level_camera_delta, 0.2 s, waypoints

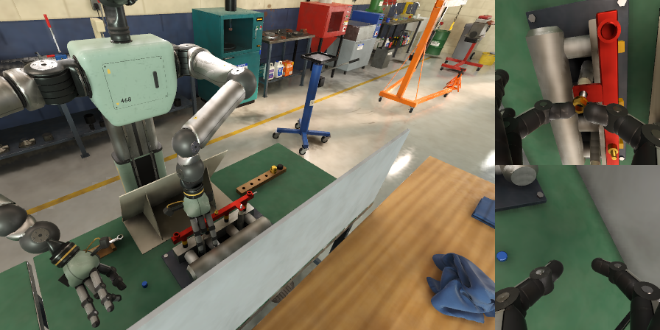R -312 691 317, 71 66 -23, 22 -51 -83, 30, tips 0 -25 144, 23 102 129, 0 23 146, -23 101 131. L -123 672 514, 6 99 -11, -47 12 88, 7, tips 0 15 129, 23 -78 145, 0 -10 130, -23 -78 145. Base. Camera 833, 3 61 79, 100 -5 0

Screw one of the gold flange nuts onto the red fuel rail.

R500500501500501500501t500499500i500500500m500500500r500503497 L499506501501502500493t500491495i500500500m500513492r500500500 B500500500
